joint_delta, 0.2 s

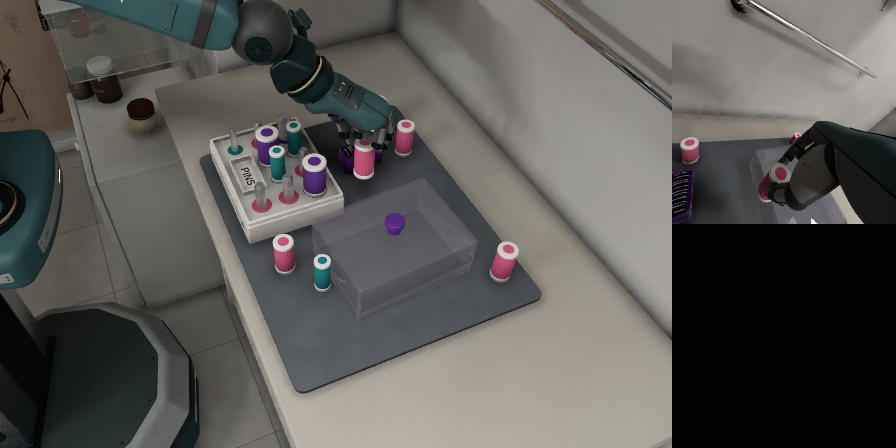R joints 10 15 97 28 25, 656 -74 180, 14 24 -96, 87 -50 0, 14, tips 16 27 124, 16 68 125, 7 44 64. Torso joints 475. Base. Camera 498 -725 773, 12 64 -76, 99 -17 1

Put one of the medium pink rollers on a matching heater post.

R504419601486496487t501509498i501492498m500500499
